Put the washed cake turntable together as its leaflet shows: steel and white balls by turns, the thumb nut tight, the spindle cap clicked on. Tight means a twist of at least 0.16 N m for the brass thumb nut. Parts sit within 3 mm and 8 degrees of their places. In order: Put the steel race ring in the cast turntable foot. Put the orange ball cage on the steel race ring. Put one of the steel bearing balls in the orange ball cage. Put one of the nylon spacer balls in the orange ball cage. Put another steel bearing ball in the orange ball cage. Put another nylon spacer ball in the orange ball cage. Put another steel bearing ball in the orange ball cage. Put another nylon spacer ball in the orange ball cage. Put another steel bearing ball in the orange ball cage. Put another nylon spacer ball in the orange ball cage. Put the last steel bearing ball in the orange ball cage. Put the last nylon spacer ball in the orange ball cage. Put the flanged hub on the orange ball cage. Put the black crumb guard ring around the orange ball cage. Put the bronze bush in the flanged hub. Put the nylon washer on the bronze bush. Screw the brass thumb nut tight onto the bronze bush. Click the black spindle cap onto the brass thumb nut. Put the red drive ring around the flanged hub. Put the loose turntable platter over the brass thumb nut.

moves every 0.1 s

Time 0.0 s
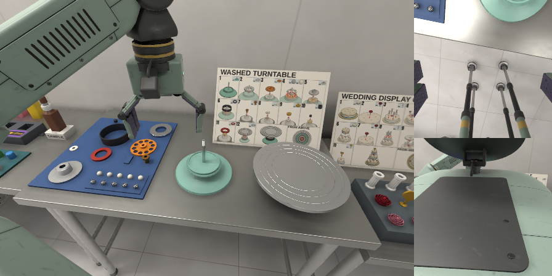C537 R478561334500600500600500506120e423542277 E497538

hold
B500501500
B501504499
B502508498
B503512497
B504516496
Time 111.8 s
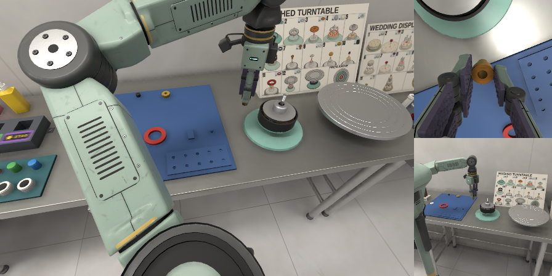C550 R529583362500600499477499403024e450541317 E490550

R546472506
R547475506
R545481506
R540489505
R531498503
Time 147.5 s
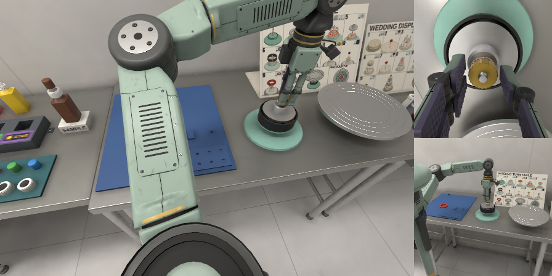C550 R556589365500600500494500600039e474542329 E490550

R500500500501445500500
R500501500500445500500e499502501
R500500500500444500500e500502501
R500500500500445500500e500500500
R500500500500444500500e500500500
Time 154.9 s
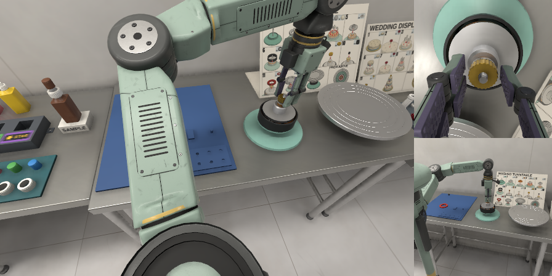C550 R556589365500600500446500584039e474543330 E490550

R500500500500444500500e500502501
R500499500500444500500
R500500500500445500500e500502501
R499500500500445500500e499501500
R500501499500444500500e500500500
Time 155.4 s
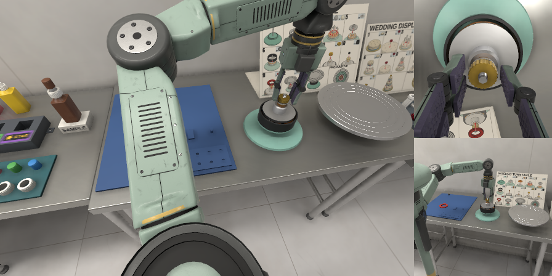C550 R556589365500600500400500495039e474542329 E490550

R500500500500449500500e500502501
R500499500500454500500
R500500500500466500500
R500500500500484500500
hold
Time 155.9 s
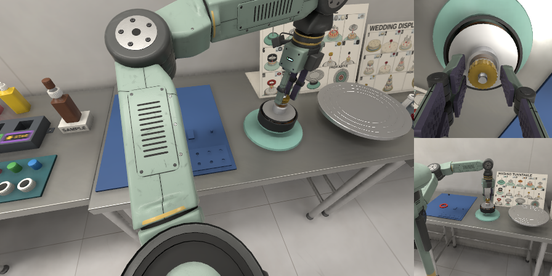C550 R556589365500600500420500439039e474541329 E490550

hold
hold
R500500500500501500487
hold
R500500500500500500500
hold
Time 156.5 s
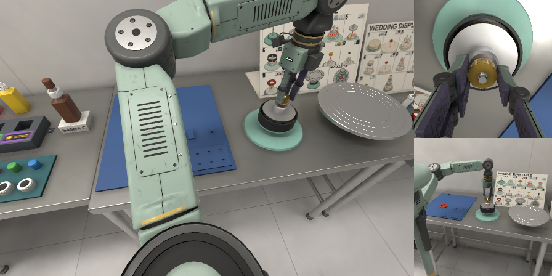C550 R556589365500600500420500440031e474541329 E490550

hold
hold
R500500500500509500495
R500500500500526500500
R500500500500540500500
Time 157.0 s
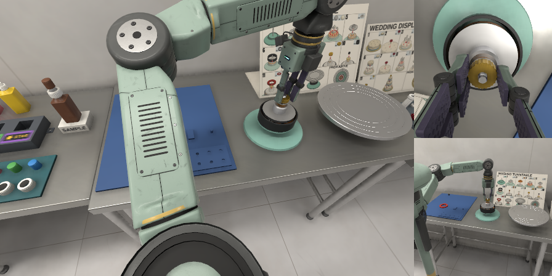C550 R556589365500600500407500463030e474542329 E490550

R500500500500550500500
R500500500500554500500
R500500500500554500500e501517507
R500500500500556500500
R500500500500555500500
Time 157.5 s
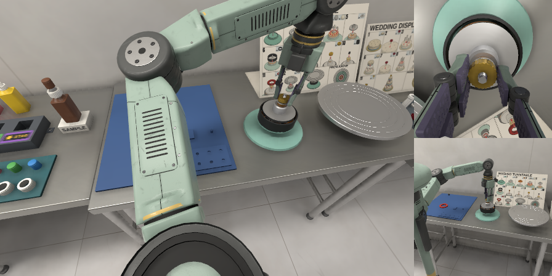C550 R556589365500600500419500558030e474550333 E490550

R500500500500555500500e500506502
R500500499500556500500e500499500
R500500499500554500500
R500500499500556500500e500501500
R500500499500554500500e501496499
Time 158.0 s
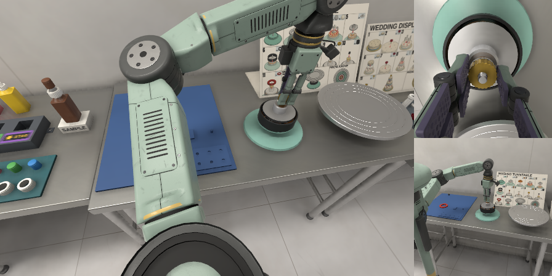C550 R556589365500600500510500599030e474552333 E490550

R500500500500555500500
R500500500500555500500e500502501
R500500500500556500500e500497499
R500500499500554500500
R500500500500555500500e499502500
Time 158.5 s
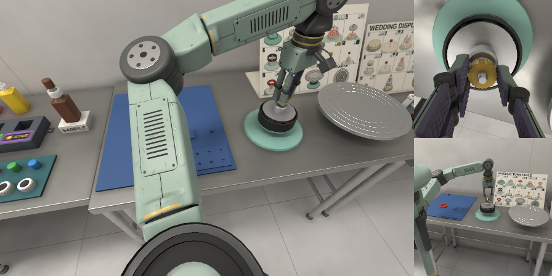C550 R556589365500600500590500543030e474552333 E490550

R499500500500556500500e500497499
R499500500500555500500
R500500500500556500500e499501500
R500500500500556500500e500496499
R500500500500551500500
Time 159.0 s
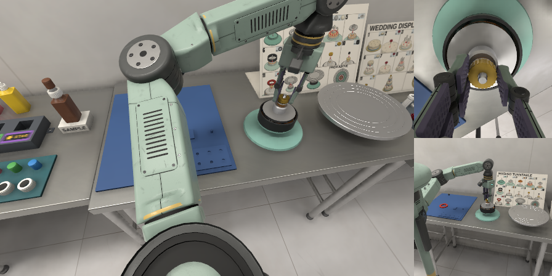C550 R556589365500600500583500444030e474552333 E490550

R500500500500547500500
R500500500500534500500
R500500500500516500500
hold
hold
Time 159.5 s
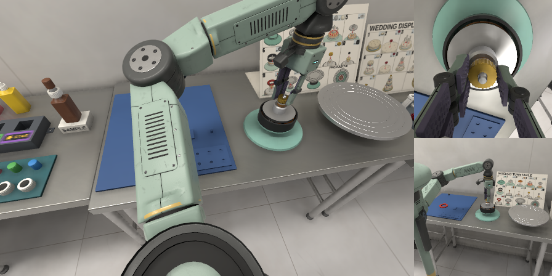C550 R556589365500600500554500416030e475554334 E490550

R500500500500500500510
R500500500500500500509
hold
hold
R500500500500497500500
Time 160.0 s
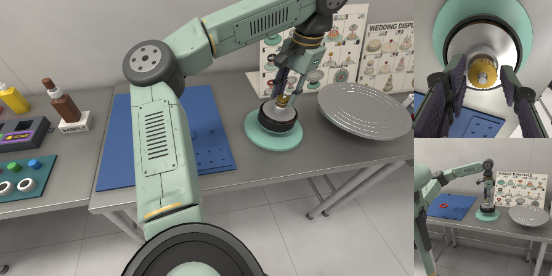C550 R556589365500600500555500416039e475554334 E490550

R500500500500483500500
R500500500500467500500
R500500500500454500500
R500500500500447500500
R500500500500445500500
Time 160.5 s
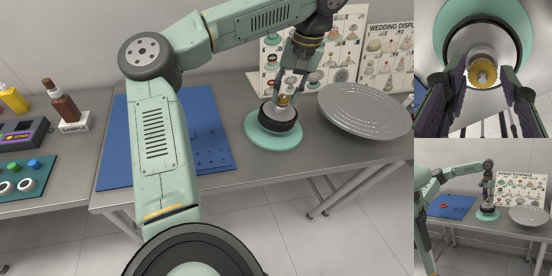C550 R556589365500600500597500475039e474550333 E490550

R499500500500445500500
R499500500500444500500e498482492
R500500500500444500500
R501499500500445500500e500489495
R500499500500445500500e500500500
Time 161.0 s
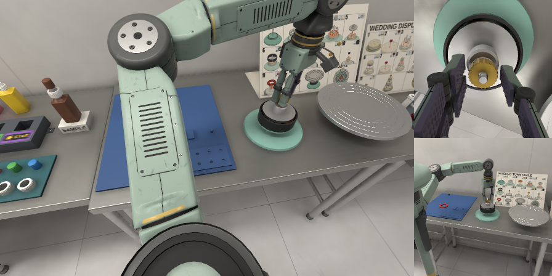C550 R556589365500600500577500564039e474543330 E490550

R500500500500446500500
R500501500500445500500e499501500
R500500500500446500500e499501500
R500500500500445500500e499503501
R500500500501445500500e500500500
